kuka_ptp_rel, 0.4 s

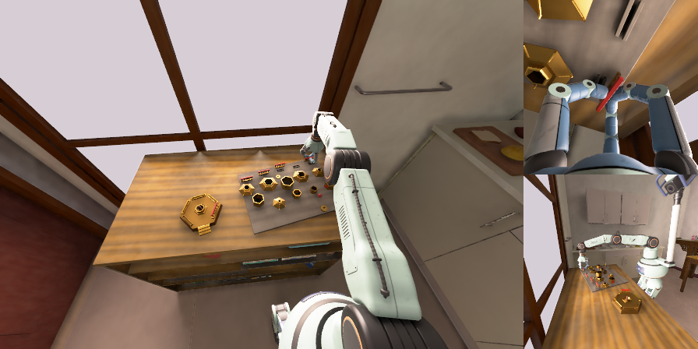R joints 11 74 28 2 70 -17, 705 -135 29, 6 1 -100, 99 9 6, 3, tips 0 -13 132, 6 5 130, -6 4 131. Torso joints 307. Base. Head -6 50. Camera 47 202 715, 64 -7 -77, -11 -99 0

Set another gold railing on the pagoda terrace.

PTP_REL {A1 -4.34, A2 -11.47, A3 20.02, A4 -0.90, A5 -8.28, A6 9.77}
GRIP(0.0)
